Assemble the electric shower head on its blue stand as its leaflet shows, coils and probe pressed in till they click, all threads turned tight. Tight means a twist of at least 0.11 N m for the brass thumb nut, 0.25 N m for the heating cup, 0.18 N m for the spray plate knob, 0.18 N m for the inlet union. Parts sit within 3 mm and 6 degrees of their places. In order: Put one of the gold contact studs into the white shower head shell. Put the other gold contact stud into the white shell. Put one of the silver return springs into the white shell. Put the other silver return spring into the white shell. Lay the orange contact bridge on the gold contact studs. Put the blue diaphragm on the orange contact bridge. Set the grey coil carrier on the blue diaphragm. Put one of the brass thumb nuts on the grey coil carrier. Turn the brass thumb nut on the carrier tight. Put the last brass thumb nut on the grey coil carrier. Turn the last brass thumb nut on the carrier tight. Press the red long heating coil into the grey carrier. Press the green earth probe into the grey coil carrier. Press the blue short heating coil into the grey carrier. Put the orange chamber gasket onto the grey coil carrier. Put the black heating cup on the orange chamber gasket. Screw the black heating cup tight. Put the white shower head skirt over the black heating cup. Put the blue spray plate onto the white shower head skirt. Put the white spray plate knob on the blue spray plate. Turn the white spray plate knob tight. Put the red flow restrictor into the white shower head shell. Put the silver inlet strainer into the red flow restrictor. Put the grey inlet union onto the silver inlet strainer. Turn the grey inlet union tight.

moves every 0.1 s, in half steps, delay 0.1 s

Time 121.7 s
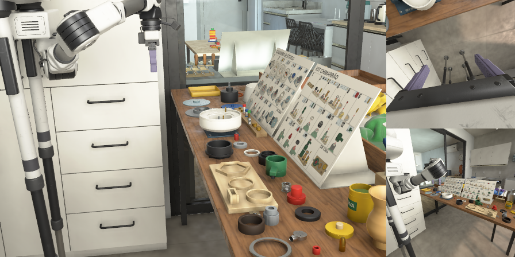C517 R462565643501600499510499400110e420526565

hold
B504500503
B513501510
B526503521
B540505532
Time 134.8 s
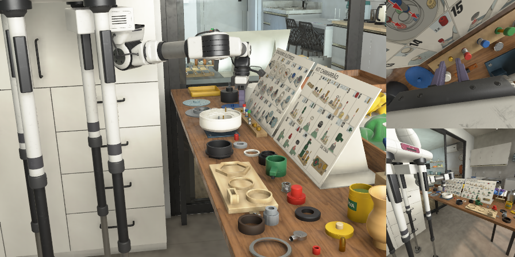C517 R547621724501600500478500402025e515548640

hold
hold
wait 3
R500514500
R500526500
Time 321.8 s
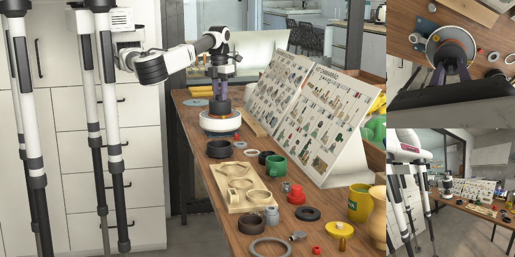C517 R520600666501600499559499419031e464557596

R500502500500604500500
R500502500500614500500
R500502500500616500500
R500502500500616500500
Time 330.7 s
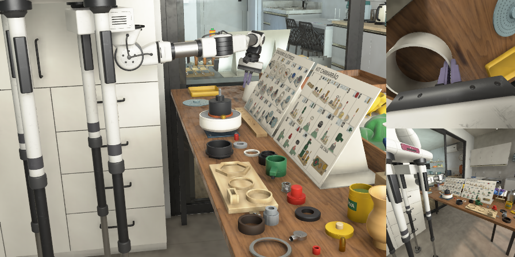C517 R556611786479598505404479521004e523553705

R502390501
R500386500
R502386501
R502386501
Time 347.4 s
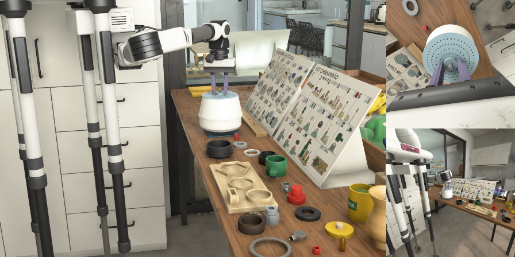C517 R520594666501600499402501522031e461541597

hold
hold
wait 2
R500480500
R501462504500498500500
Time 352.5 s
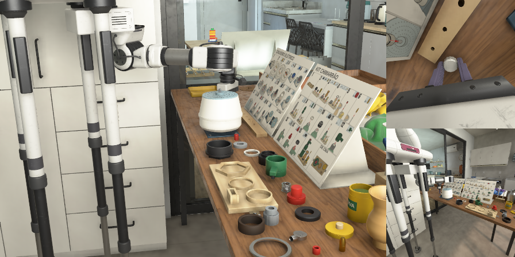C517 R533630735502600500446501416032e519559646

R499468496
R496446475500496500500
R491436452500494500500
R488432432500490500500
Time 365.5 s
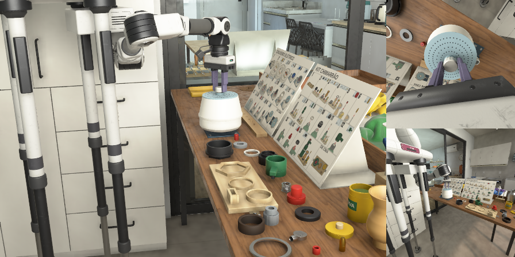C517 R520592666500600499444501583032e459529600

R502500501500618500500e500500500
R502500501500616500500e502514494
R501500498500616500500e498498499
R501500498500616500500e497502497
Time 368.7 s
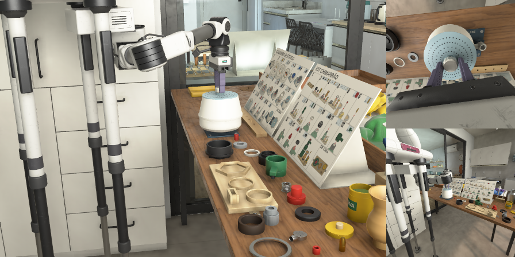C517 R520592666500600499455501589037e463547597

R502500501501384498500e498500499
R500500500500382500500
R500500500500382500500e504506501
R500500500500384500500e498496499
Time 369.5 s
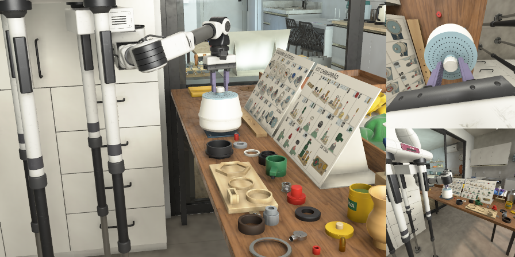C517 R520592666500600499414500448037e463547597

R500500500500384500500e502502501
R502500501500384500500e500496500
R500500500500382500500
R500500500500382500500e498496499
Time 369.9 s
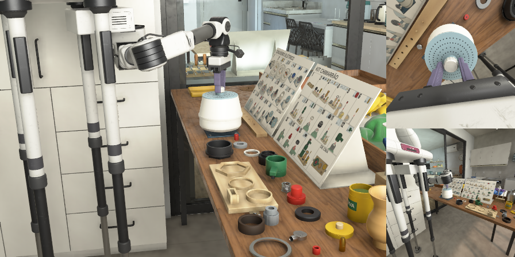C517 R520592666500600499479499402037e464548597

R500500500500384500500e496492499
R500500500500388500500
R500500500500404500500
R500500500500428500500
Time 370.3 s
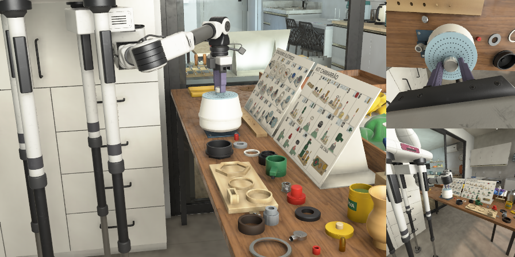C517 R520592666500600499553499415037e464550597

R500500500500460500500
hold
hold
R500500500500502500485
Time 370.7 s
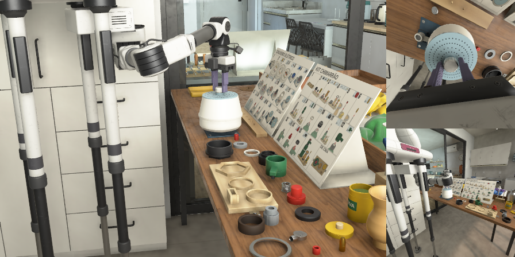C517 R520592666500600499567499426037e465551597

hold
hold
hold
hold
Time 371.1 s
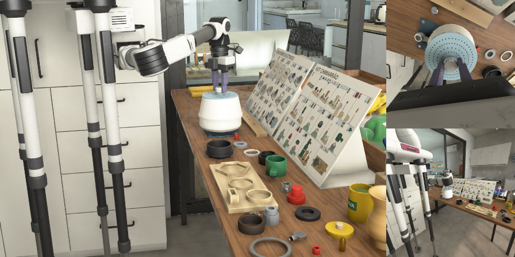C517 R520592666500600499567499426032e465551597

hold
R500500500500522500500
R500500500500550500500
R500500500500582500500
R500500500500602500500e489460502
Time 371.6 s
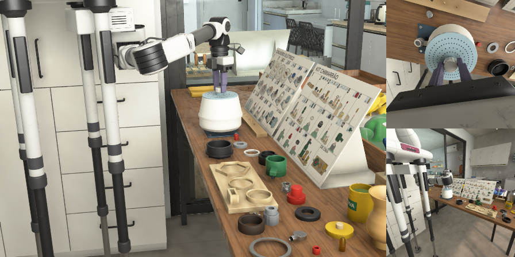C517 R520592666500600499540499409032e464549597

R500500500500614500500
R500500500500616500500
R500500500500616500500
R500500500500616500500
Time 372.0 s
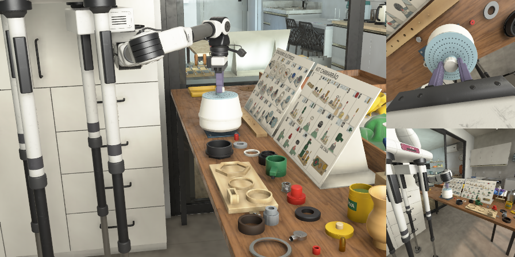C517 R520592666501600499462500407032e462540597

R500500500500618500500
R500500500500618500500
R500500500500616500500
R500500500500616500500
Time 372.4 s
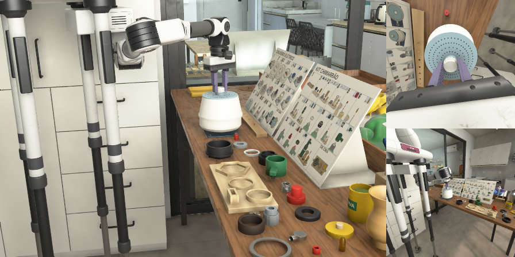C517 R520592666501600499407500465032e459532599

R500500500500618500500e496484505
R500500500500618500500
R500500500502616501500e503508499
R502500501500616500500e501500498
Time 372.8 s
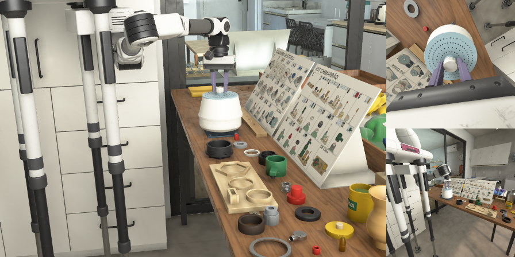C517 R520592666501600499410501544032e458529600

R502500501500616500500e504512495
R502500501500618500500e500498500
R502500501500618500500e501502498
R502500501500618500500e500498500
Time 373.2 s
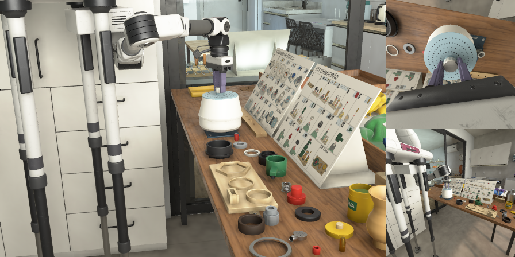C517 R520592666501600499471501596032e459530600

R502500501500616500500e497492501
R502500501500616500500e498498499
R503500499500618500500e497500497
R503500499500618500500e501508496
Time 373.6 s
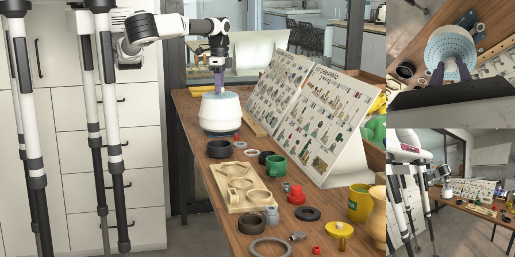C517 R520592667500600499559501581032e459529600

R503500499500618500500
R503500499501616498500e499506497
R501500498501616498500e496498501
R501500498500614500500
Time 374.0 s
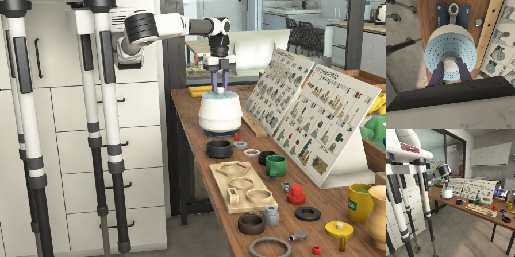C517 R520592667500600499597500523032e459529600

R501500498500596500500
R501500498500570500510e495488502
R501500498500540500505
hold
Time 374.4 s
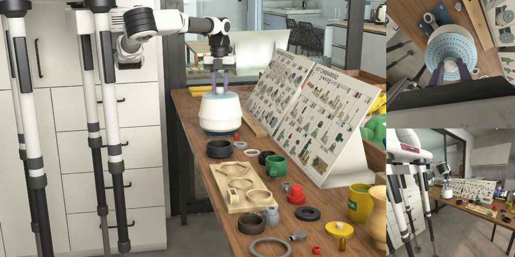C517 R520592667500600499596499471032e458526601

hold
hold
hold
hold
hold
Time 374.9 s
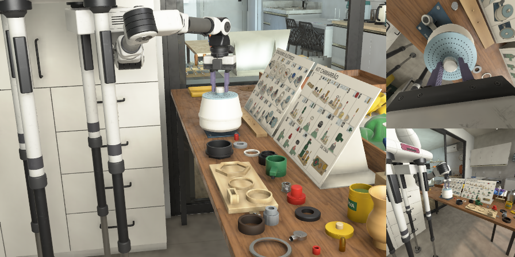C517 R520592666500600499595499470037e458525601

R500500500500478500500e502516494
R500500500500454500500
R500500500500426500500
R500500500500406500500
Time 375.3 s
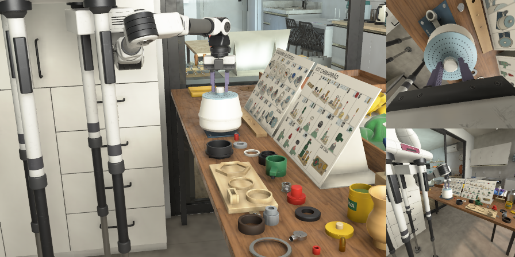C517 R520592666500600499600500498037e459529600

R500500500500394500500
R500500500500392500500
R500500500501392498500e511546491
R500502500501392498500
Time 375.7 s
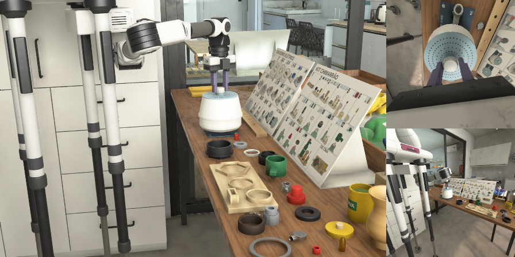C517 R520592666500600499575500567037e461538598

R499502502500390500500
R500500500498390499500
R500500500498392499500
R500500500500392500500
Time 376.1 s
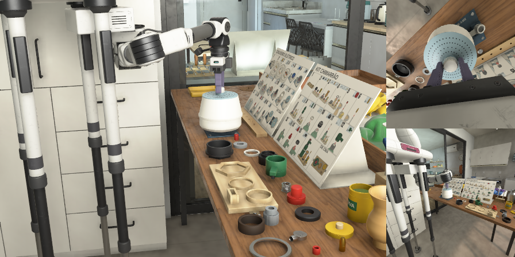C517 R520592666501600499508501600037e463545597

R500500500500392500500e504516499
R502500501500392500500e500498500
R500500500500392500500
R500500500500392500500e503512499
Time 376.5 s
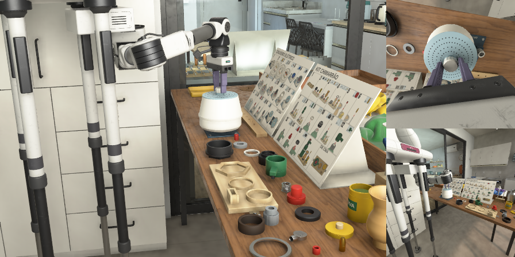C517 R520592666501600499430501571037e464547597

R500500500500392500500e496494499
R500500500500392500500
R500500500500392500500e504506501
R500500500500392500500e498498499
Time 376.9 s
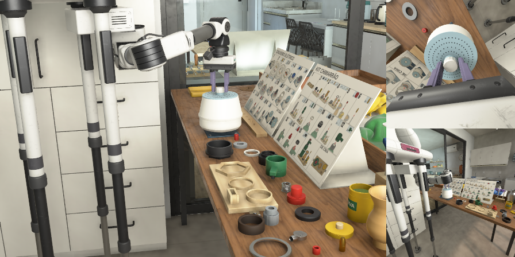C517 R520592666501600499401501513037e464548597

R500500500500392500500
R498500499500394500500e504510501
R500500500500412500500e501508498
R500500500500436500500e497480503
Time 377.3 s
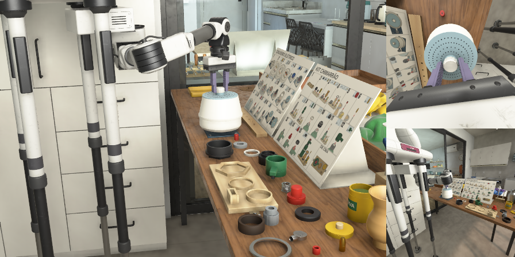C517 R520592666501600499417500445037e464549597

R500500500500466500500
hold
R500500500500498500500
R500500500500500500485
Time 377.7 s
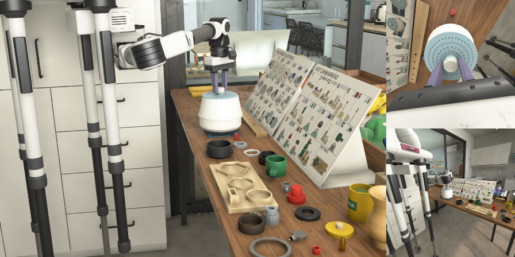C517 R520592666501600499426500432037e463547597

hold
hold
hold
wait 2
R500500500500518500500
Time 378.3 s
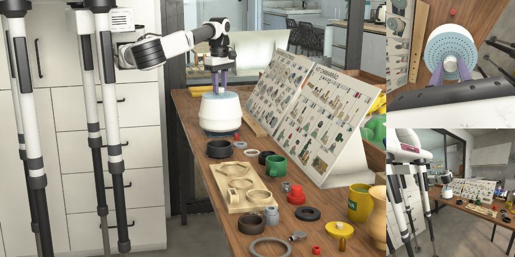C517 R520592666501600499426500432032e463547597

R500500500500540500500e495478502
R500500500500566500500
R500500500500584500500
R500500500500592500500
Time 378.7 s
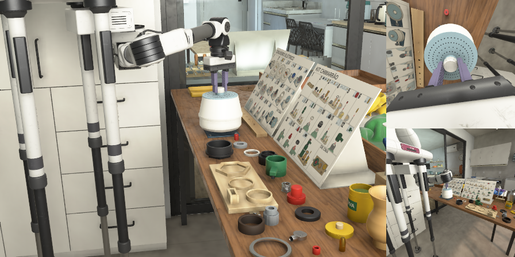C517 R520592666501600499408500460032e462542597

R500500500500594500500
R500500500500594500500
R500500500500594500500
R500500500500594500500
